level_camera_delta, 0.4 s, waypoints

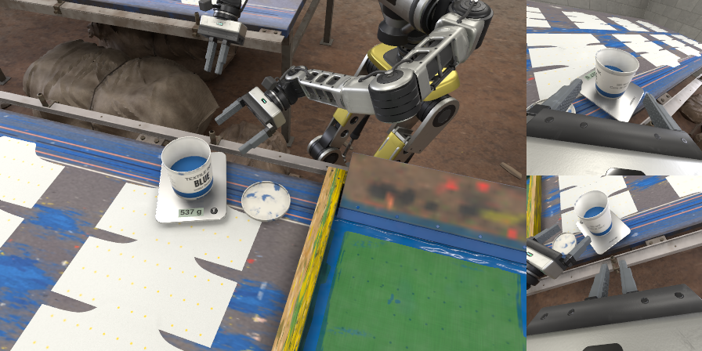R -146 666 929, -27 72 -64, -92 0 39, 20. L -95 728 749, -80 34 -49, -52 0 85, 110. Camera 858, -2 76 65, 100 3 0

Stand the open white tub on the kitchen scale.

done
